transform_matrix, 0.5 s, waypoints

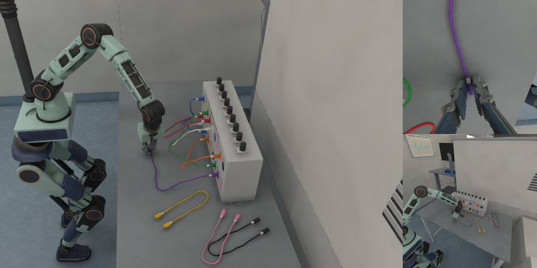R 433 -234 883, -7 30 -95, -97 -24 0, 13. Base. Camera 396 -1431 1972, 16 75 -64, 98 -17 5
matrix: 0.225 -0.972 -0.073 0.433 -0.924 -0.237 0.300 -0.234 -0.309 -0.001 -0.951 0.883; gripper: 0.013
base: 0.000 0.000 0.000

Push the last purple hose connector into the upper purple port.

matrix: -0.286 -0.955 0.077 0.478 -0.924 0.296 0.244 -0.260 -0.256 -0.002 -0.967 0.976; gripper: 0.007
